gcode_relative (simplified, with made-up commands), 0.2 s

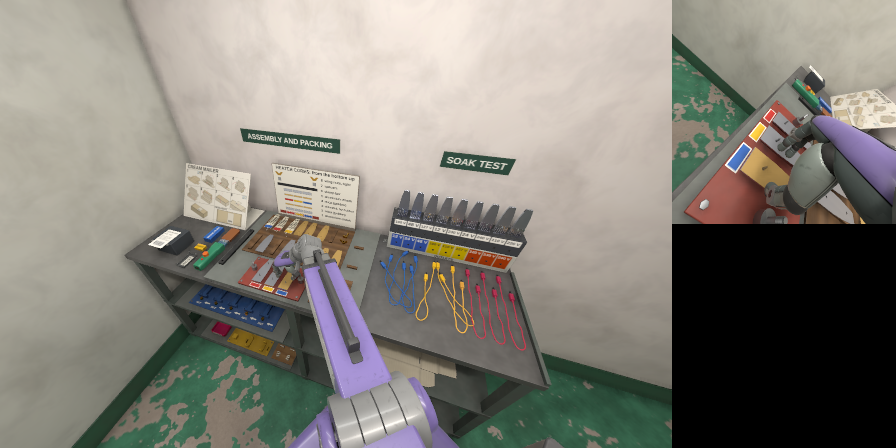R 607 -137 873, 6 -4 -100, 86 51 3, 45, tips 15 18 122, 24 78 123, 7 78 123, -8 31 78, -18 33 71. Base. Camera 20 114 1618, 59 -52 -62, -66 -75 0

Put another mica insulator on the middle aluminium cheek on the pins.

G91 G1 X3.5 Y-7.4 Z11.6 A0.0 B0.0 C0.0 S45.1
